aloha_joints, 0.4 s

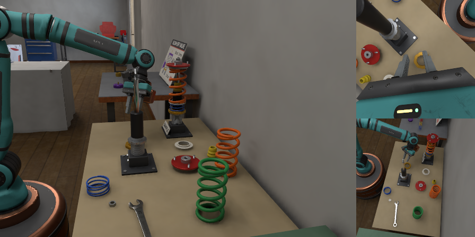R joints 13 3 106 -23 88 -48, 579 -213 170, -35 -31 -88, -64 77 -2, 35. Camera 193 -1256 529, 47 82 -33, 87 -49 3
[0.235, 0.058, 1.855, -0.398, 1.527, -0.842, 0.32]

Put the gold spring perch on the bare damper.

[0.189, 0.109, 1.933, -0.412, 1.424, -0.770, 0.91]
